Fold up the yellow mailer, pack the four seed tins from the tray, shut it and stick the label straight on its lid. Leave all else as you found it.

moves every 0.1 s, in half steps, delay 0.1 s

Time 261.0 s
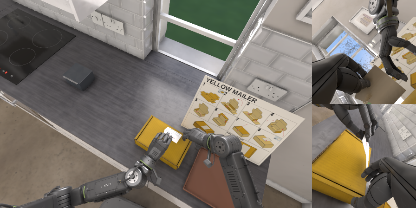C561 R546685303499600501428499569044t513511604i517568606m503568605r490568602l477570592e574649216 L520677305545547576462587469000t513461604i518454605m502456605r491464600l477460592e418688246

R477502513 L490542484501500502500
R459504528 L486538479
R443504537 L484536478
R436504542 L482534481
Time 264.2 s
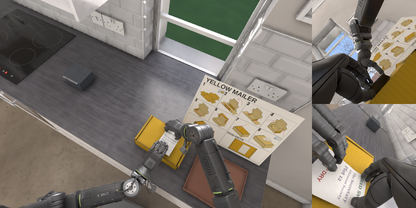C561 R527693316499600502428498569043t513511604i517567606m504567605r490568602l477570592e563654230 L516690299545547576461587470023t512480605i518445605m504445606r490444602l477443592e413689242

L488498483t500497500
L483500476
Rm499505501 L476500464494498496500
L467500448484494491500
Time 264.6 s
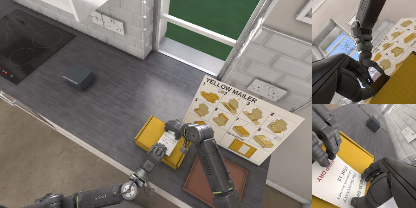C561 R527693317499600501428498569043t513511604i517567606m504567605r490568602l477570592e563654230 L514690295545547576462587469020t512477605i518445605m504445605r490444602l477443592e410689240

L465510443474490488500
L469524449468488493500
L479540465464490500500e495502457
L490554484465494510500
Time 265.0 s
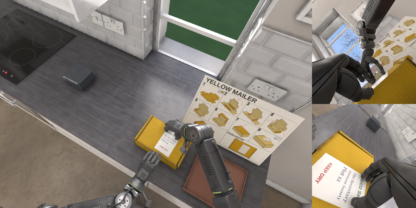C561 R527693316499600501428499569043t512511604i517567606m503568605r490568602l477570592e563654230 L509693286543557570468582452020t512477605i518445605m504445605r490444602l477443592e408690230

R492504490 L498558501471498513500
R482506474 L507548514481500511500
R472506457m501504502 L508532516489500506500
R468506446
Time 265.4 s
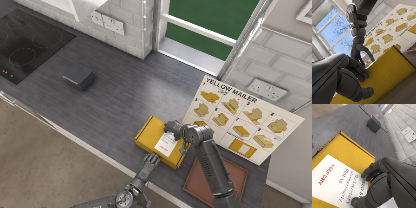C561 R525693314499600502428499569045t512511604i517567606m502571605r490568602l477570592e564655228 L509702287539569561464573442019t512477605i518445605m504446605r490444602l477443592e410690230

R465506443
R465506444m501499501 Lm500497501
R465506444m501498500
R467506444m501497500 Lm499496501
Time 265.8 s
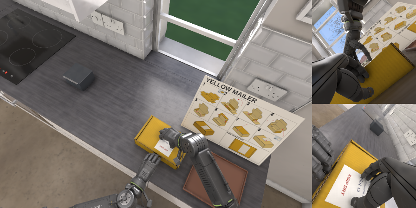C561 R519694305499600502428498569046t513511604i517567606m503571606r490568602l477570592e566657221 L509703287538569561464572441019t512477605i518445605m504447605r490444602l477443592e410690230

R475486449498500501500m501497500 L492492494
R492450460501504502500m501497500e527480475 L477472476498502501500m499495501
R519426464506510506500m501498499 L453452481497506503500
R548424457512518510500m500499499 L429436504493512505500m501500500
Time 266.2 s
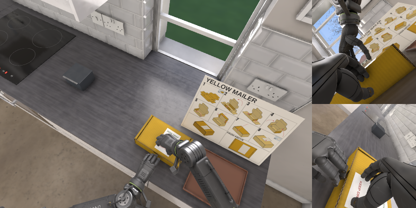C561 R518688298498600503430497571044t513511604i517567606m504568606r490568602l477570592e570655216 L506700285539570560462571441021t512477605i518445605m503442606r490444602l477443592e406690228

R570438445517526513500 L412428534492516507500m501502500e406482559
R583450441520530514500m499500500 L404424553490520508500e393468594
R587454439521532516500 L407424565489524510500e388450621
R587456439521532516500 L410426575487528511500e389428640
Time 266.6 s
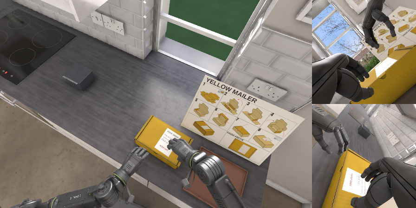C561 R531678289491598515443483580044t513511604i517567606m503568605r490568602l477570592e579648198 L491688293541575551453566442021t512477605i518445605m504444606r490444602l477443592e389685241

R587458439521530516500 L415428582485530516500
R586458437522530515500 L421432588481532519500
R571464449519526512500 L426434590478534523500
R544476467 L431436593477534525500
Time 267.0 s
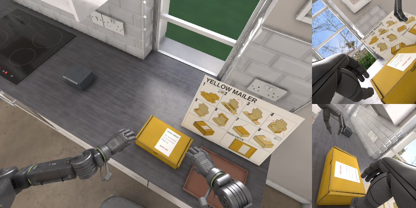C561 R545671279487595529460468586044t513511604i517567606m503568605r490568602l477570592e584632177 L478677307541584536435554447020t512477605i518445605m504444606r490444602l477443592e372666267

L441444579481528519500
L463464550
L482484521
hold
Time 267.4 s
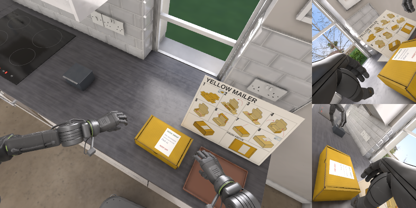C561 R547670278486594532463466586044t513511604i517567606m503568605r490568602l477570592e584628174 L471670317537590524425544451020t512477605i518445605m504444606r490444602l477443592e364649277

hold
hold
hold
hold
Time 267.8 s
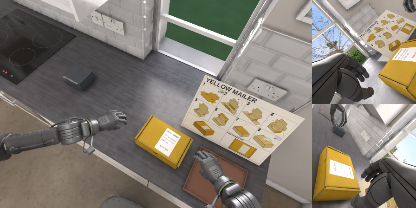C561 R547670278486594532463466586044t513511604i517567606m503568605r490568602l477570592e584628174 L471670317537590524425544451020t512477605i518445605m504444606r490444602l477443592e364649277

hold
hold
L499498496
hold
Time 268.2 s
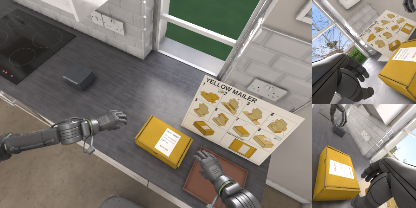C561 R547670278486594532463466586044t513511604i517567606m503568605r490568602l477570592e584628174 L471670317537590524425544451020t512477605i518445605m504444606r490444602l477443592e364649277

hold
hold
hold
hold
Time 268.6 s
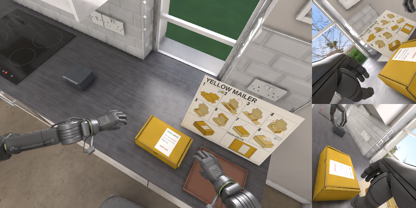C561 R547670278486594532463466586044t513511604i517567606m503568605r490568602l477570592e584628174 L471670317537590524425544451020t512477605i518445605m504444606r490444602l477443592e364649277

done
